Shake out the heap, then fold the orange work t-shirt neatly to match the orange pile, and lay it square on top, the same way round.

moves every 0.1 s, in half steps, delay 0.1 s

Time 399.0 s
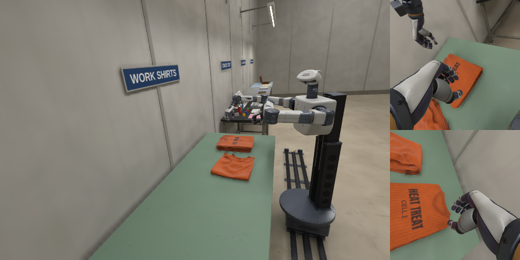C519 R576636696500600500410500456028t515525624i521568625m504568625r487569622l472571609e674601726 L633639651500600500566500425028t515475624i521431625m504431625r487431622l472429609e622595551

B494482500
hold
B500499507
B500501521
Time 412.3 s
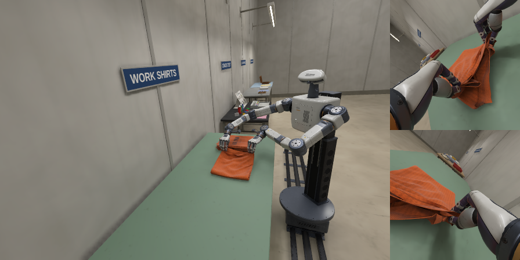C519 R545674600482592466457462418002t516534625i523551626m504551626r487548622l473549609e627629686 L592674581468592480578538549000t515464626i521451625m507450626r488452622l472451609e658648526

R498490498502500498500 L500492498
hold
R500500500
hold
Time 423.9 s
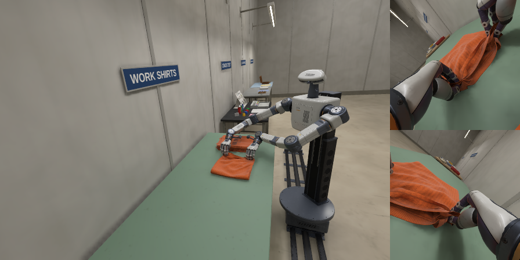C519 R547688603478588458459453422002t517534626i523551626m508552627r487547622l473549609e632641686 L592694586475594475567535565002t516459621i520443624m504441624r487444622l472443610e657648540

Lt502478489i500516494m500508497r500503500l500502500
Lt503478490
Lt502477490i499516494l501502500
Lt502476489i497516494m501509497r500502500
Li497517493r500503500l500502500
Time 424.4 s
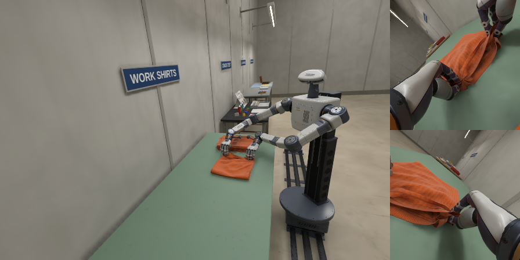C519 R547688603478588458459453422002t517534626i523551626m508552627r487547622l473549609e632641686 L592694586475594475567535565001t516459622i521443625m504442625r487446622l473445610e657648540

Lt502476488i498518493m501510496l500502500
L500502500r501503499
Lt503475488i500519492m500510496
Ll500501500
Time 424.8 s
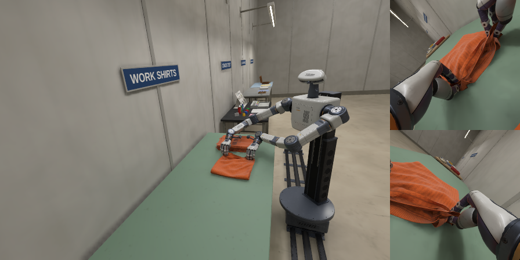C519 R547688603478588458459453422002t517534626i523551626m508552627r487547622l473549609e632641686 L592694586475594475567535565001t515459622i517443625m504442625r487447622l473447610e657648540

hold
Lr500502500
Lm501510496
hold
Lr500502499
R500498500 L500498500500502500500l500501500
R500494498 L500494498t505474488
R498490498502500500500 L500486498500504502500
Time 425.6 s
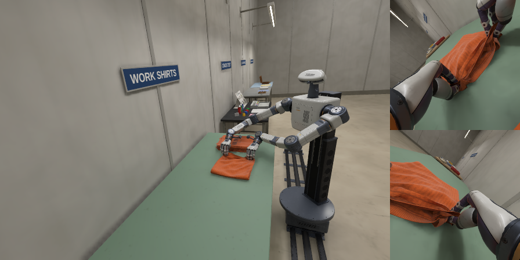C519 R547688603478588458459453422002t517534626i523551626m508552627r487547622l473549609e632641686 L592694586475594475568535564001t514459622i516443625m503443625r487449622l472448610e657648539

R498488498e490480503 L502480496498504502500i504520492e493488487
R500486498502500498500e490478505 L500478496498504502500t505474487r500502500e491484485
R500484498504500498500e492482503 L500478496498506502500m501510495
R498486498e494488501 L500478496498506502500m501511495l500501500
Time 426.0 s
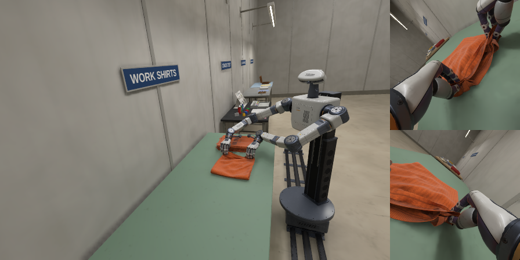C519 R547685602479589460458454421002t517534626i523551626m508552627r487547622l473549609e631638686 L592690585473593475569537562000t518459623i525445626m503443626r487450622l472448610e655645537

R498484498 L500476496498506502500i494518492
R498486498502500498500 L500478496t501473487
R498486498 L500478496498504500500
R498486498504500498500 L500478498498506502500r500501500
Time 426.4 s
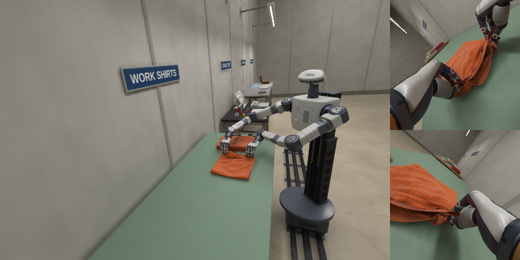C519 R546682602480590461458456421002t517534626i523551626m508552627r487547622l473549609e630635687 L592685585471592475571538559000t517459623i527446625m504443626r487451622l472449610e655643534

R500486498 L500476498498508502500t502472486
R500484496502500500500 L502478498498506502500m501512495
R500486496502500500500 L502478496498506502500
R498490498 L500482496
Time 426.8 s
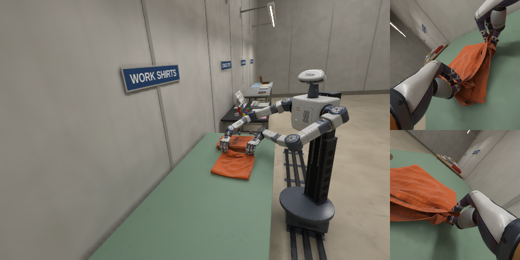C519 R546679601480591463458458420002t517534626i523551626m508552627r487547622l473549609e629633687 L592681584468592476573540555000t517459623i527446625m504443626r487451622l472449610e654642531

R498492500502500498500 L498486498l500501500
L500494500500502500500i492517493r500501499
hold
Li496519492
